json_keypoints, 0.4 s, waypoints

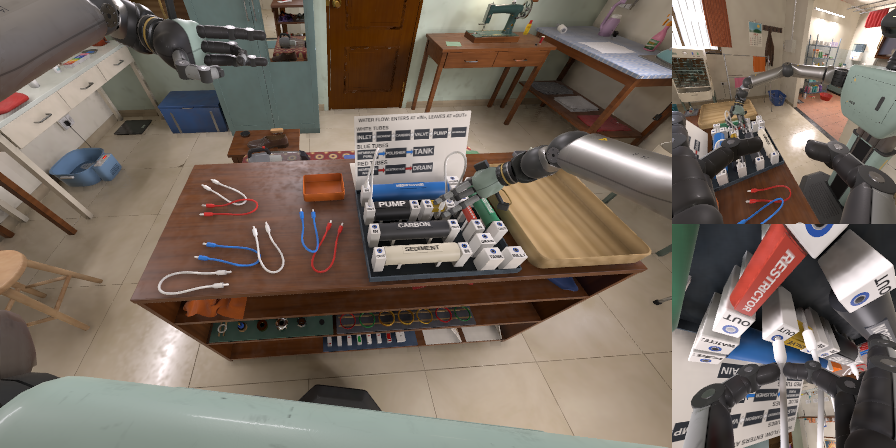R 731 -300 934, 31 54 -78, -82 57 6, 2, tips 0 -13 129, 23 94 136, 0 7 131, -23 93 137. L 599 235 1313, -32 -93 -17, -95 32 1, 43, tips 0 31 129, 23 -102 129, 0 -29 131, -23 -102 129. Base. Head 6 50. Camera 131 8 1475, 63 6 -77, 10 -100 0
{"right": {"points": [693.4, -364.4, 1027.6, 739.8, -306.1, 932.9, 721.8, -293.6, 934.4], "thumb": [0.0, -13.1, 128.8], "index": [23.0, 93.8, 136.4], "middle": [0.0, 6.7, 130.5], "ring": [-23.0, 93.0, 137.2]}, "left": {"points": [637.1, 346.7, 1333.5, 569.3, 244.9, 1312.9, 628.7, 224.8, 1312.3], "thumb": [0.0, 31.1, 129.0], "index": [23.0, -102.4, 129.1], "middle": [0.0, -29.4, 130.8], "ring": [-23.0, -102.4, 129.1]}, "base": [0.0, 0.0, 0.000], "head": [0.097, 0.881]}

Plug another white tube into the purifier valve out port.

{"right": {"points": [692.9, -364.0, 1003.1, 737.7, -305.1, 908.0, 721.3, -293.7, 909.5], "thumb": [0.0, -8.0, 126.6], "index": [23.0, 94.4, 135.0], "middle": [0.0, -0.7, 127.4], "ring": [-23.0, 96.6, 134.2]}, "left": {"points": [637.4, 346.7, 1333.5, 569.5, 244.9, 1312.9, 629.1, 224.8, 1312.3], "thumb": [0.0, 31.7, 129.3], "index": [23.0, -101.9, 129.8], "middle": [0.0, -30.1, 130.8], "ring": [-23.0, -102.5, 129.0]}, "base": [-0.2, 0.0, 0.000]}
